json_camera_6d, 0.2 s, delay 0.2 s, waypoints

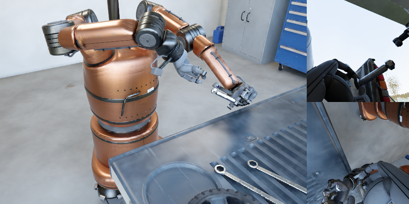R 147 -61 720, 87 49 -5, -2 15 99, 27, tips 13 12 90, 13 67 92, 5 36 62, -8 34 55. L 230 4 706, -59 51 -63, -37 53 77, 7, tips 14 -25 90, 15 -51 91, 5 -38 52, -8 -36 47. Camera 1326, -1 -85 -52
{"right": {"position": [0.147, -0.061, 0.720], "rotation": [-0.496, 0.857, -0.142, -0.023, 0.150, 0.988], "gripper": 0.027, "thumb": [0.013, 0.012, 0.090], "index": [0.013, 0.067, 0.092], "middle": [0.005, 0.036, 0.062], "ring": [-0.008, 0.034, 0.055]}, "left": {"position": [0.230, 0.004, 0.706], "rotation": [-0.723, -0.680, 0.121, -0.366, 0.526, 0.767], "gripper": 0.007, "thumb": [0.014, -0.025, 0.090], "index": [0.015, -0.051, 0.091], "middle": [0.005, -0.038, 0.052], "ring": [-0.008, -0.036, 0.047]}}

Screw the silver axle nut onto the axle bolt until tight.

{"right": {"position": [0.106, -0.063, 0.705], "rotation": [-0.521, 0.851, -0.062, 0.041, 0.097, 0.994], "gripper": 0.027, "thumb": [0.013, 0.012, 0.090], "index": [0.013, 0.067, 0.092], "middle": [0.006, 0.037, 0.062], "ring": [-0.008, 0.034, 0.054]}, "left": {"position": [0.229, 0.009, 0.709], "rotation": [-0.745, -0.665, 0.061, -0.352, 0.469, 0.810], "gripper": 0.000, "thumb": [0.015, -0.036, 0.086], "index": [0.016, -0.042, 0.086], "middle": [0.005, -0.038, 0.052], "ring": [-0.008, -0.035, 0.048]}}
